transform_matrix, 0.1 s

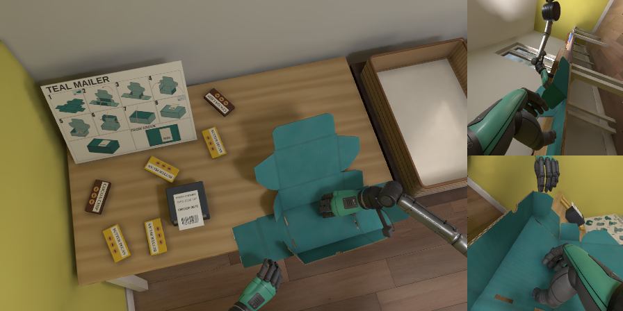R 560 100 818, 14 3 -99, -10 100 1, 50, tips 15 14 124, 21 79 125, 4 79 125, -12 80 122, -28 82 109. L 380 339 854, 72 -18 -67, -30 78 -54, 40, tips 15 -19 124, 21 -74 125, 4 -75 126, -12 -75 122, -28 -77 109. Base. Camera 252 442 2121, 37 -2 -93, -5 -100 0
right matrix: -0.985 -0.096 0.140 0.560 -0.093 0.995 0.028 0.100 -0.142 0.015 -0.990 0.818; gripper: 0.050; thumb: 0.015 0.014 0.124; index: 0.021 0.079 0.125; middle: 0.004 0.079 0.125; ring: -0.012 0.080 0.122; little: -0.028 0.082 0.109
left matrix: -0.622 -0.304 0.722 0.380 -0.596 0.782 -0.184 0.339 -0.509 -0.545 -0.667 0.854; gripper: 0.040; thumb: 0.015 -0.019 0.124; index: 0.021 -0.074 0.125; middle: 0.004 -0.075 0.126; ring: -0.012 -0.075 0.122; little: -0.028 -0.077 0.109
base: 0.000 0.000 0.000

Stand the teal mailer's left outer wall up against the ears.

right matrix: -0.987 -0.093 0.130 0.559 -0.089 0.996 0.031 0.099 -0.133 0.019 -0.991 0.802; gripper: 0.035; thumb: 0.021 0.023 0.124; index: 0.020 0.076 0.125
left matrix: -0.620 -0.209 0.756 0.384 -0.516 0.835 -0.193 0.344 -0.591 -0.510 -0.625 0.821; gripper: 0.041; ring: -0.013 -0.075 0.122
